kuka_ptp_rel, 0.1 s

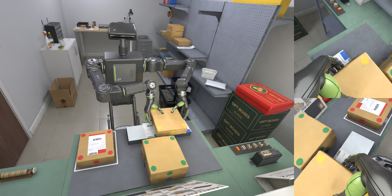R joints 84 -9 -91 95 -120 96 15, 403 178 952, 36 60 -71, 23 -80 -56, 81, tips 15 -1 124, 21 95 125, 4 96 125, -13 94 122, -27 96 107. L joints 90 89 -97 129 -110 65 -48, 407 328 954, 32 -62 -71, -28 -78 56, 82, tips 15 1 124, 21 -96 125, 4 -96 125, -12 -93 122, -27 -95 107. Torso joints 417. Base. Camera 1087 -100 1612, -79 23 -57, 24 97 6

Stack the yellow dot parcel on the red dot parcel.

R: PTP_REL {A1 3.17, A2 1.31, A3 0.86, A4 1.45, A5 3.22, A6 0.10, A7 0.21}
R: GRIP(66.6)
R: SET_middle({middle_x 0.7, middle_y -1.0, middle_z 0.2})
L: PTP_REL {A1 2.51, A2 -1.18, A3 1.53, A4 0.56, A5 2.41, A6 3.30, A7 0.97}
L: GRIP(66.4)
L: SET_index({index_x 0.1, index_y 1.2, index_z -0.1})
L: SET_middle({middle_x 0.2, middle_y 1.2, middle_z 0.2})
SET_torso({t1 -2.1})
